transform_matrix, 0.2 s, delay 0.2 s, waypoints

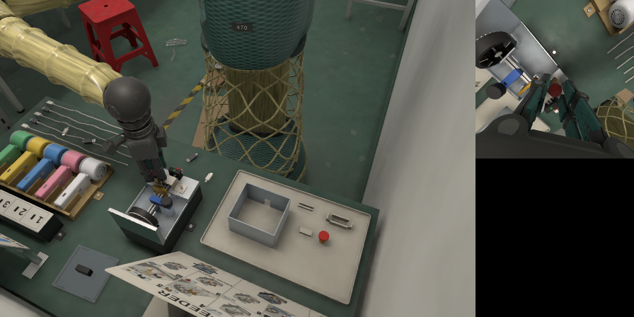R 691 -144 130, 1 0 -100, -95 -32 0, 26. Base. Camera 1140 167 815, -59 -13 -79, -17 98 -4
matrix: 0.320 -0.947 0.005 0.691 -0.947 -0.320 -0.004 -0.144 0.005 -0.004 -1.000 0.130; gripper: 0.026
base: 0.000 0.000 0.000

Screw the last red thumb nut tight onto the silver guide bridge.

matrix: 0.308 -0.951 0.006 0.691 -0.951 -0.308 -0.005 -0.145 0.006 -0.005 -1.000 0.130; gripper: 0.030
base: 0.000 0.000 0.001
